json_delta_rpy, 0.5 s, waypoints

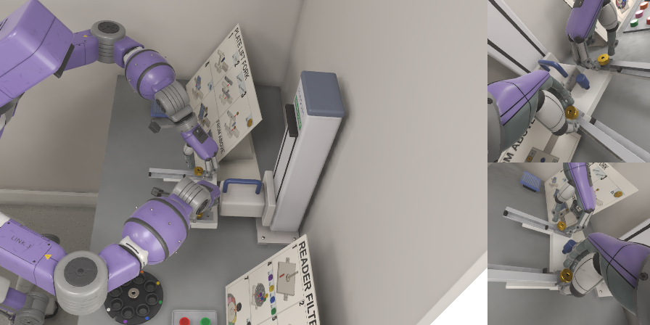R 579 -33 905, 0 -1 -100, 44 90 0, 31, tips 15 24 125, 23 70 125, 7 70 125, -10 40 65. L 578 106 906, 0 0 -100, -85 53 0, 31, tips 15 -24 124, 24 -69 125, 6 -70 125, -10 -41 62. Base. Camera 503 -811 2026, 14 64 -76, 99 -5 14

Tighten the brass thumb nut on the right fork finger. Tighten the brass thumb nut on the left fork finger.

{"right": {"position": {"x": 0.6, "y": 0.8, "z": -0.3}, "rotation": {"roll": 0.4, "pitch": 0.3, "yaw": 53.3}, "grip": 0.09, "thumb": {"thumb_x": 1.3, "thumb_y": 19.5, "thumb_z": -4.8}, "index": {"index_x": -1.0, "index_y": -10.6, "index_z": -1.9}, "middle": {"middle_x": -1.0, "middle_y": -9.8, "middle_z": -2.0}, "ring": {"ring_x": 0.0, "ring_y": 0.9, "ring_z": -1.2}}, "left": {"position": {"x": 1.7, "y": -0.1, "z": 0.2}, "rotation": {"roll": -0.1, "pitch": -0.2, "yaw": 53.3}, "grip": 0.16, "thumb": {"thumb_x": 0.1, "thumb_y": -12.4, "thumb_z": -1.9}, "index": {"index_x": -0.5, "index_y": 6.8, "index_z": -1.0}, "middle": {"middle_x": 0.2, "middle_y": 8.9, "middle_z": -2.0}, "ring": {"ring_x": 0.0, "ring_y": 1.1, "ring_z": 2.6}}, "base": {"forward": 0.1, "left": 0.2, "turn_left": 0.0}}
